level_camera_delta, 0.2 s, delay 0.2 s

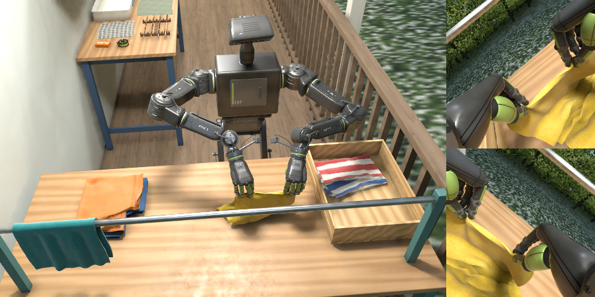R 67 1159 1049, 15 98 -13, 27 -16 -95, 0, tips 16 39 125, 22 51 126, 9 52 126, -13 47 122, -28 49 109. L 215 1165 1059, -13 98 -14, 16 16 98, 0, tips 15 -38 125, 23 -51 126, 3 -50 126, -13 -47 121, -28 -49 110. Base. Camera 2119, -2 66 75, 100 3 0

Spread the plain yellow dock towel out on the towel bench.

R500491503t504540478i497476488m497487493r500501500l500500500 L500491502t502478492i497512495m501508496r500499500l500499500
